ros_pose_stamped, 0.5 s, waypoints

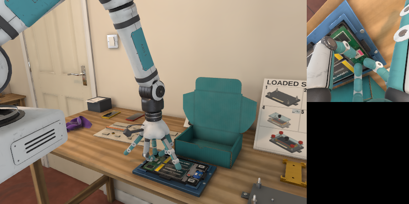R 466 -212 29, 0 -2 -100, 97 -22 0, 23, tips 0 -19 133, 108 -35 133, 12 16 132, -11 16 132, -108 -35 133. Base. Camera -210 -449 442, 91 32 -27, 32 -95 -4
pose: {position: {x: 0.4657, y: -0.2121, z: 0.0289}, orientation: {x: 0.783, y: 0.623, z: -0.006, w: 0.005}}
gripper: {position: 0.0229}
thumb: {thumb_x: 0.0000, thumb_y: -0.0194, thumb_z: 0.1328}
index: {index_x: 0.1085, index_y: -0.0353, index_z: 0.1333}
middle: {middle_x: 0.0120, middle_y: 0.0155, middle_z: 0.1321}
ring: {ring_x: -0.0110, ring_y: 0.0159, ring_z: 0.1319}
little: {little_x: -0.1081, little_y: -0.0352, little_z: 0.1330}
base: {forward: 0.0000, left: 0.0000, turn_left: 0.000}

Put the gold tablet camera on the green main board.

pose: {position: {x: 0.4638, y: -0.2127, z: 0.0349}, orientation: {x: 0.778, y: 0.628, z: -0.006, w: 0.006}}
gripper: {position: 0.0216}
thumb: {thumb_x: 0.0000, thumb_y: -0.0187, thumb_z: 0.1329}
index: {index_x: 0.1128, index_y: -0.0369, index_z: 0.1291}
middle: {middle_x: 0.0110, middle_y: 0.0145, middle_z: 0.1331}
ring: {ring_x: -0.0108, ring_y: 0.0150, ring_z: 0.1327}
little: {little_x: -0.1123, little_y: -0.0366, little_z: 0.1292}
base: {forward: -0.0001, left: -0.0004, turn_left: 0.000}
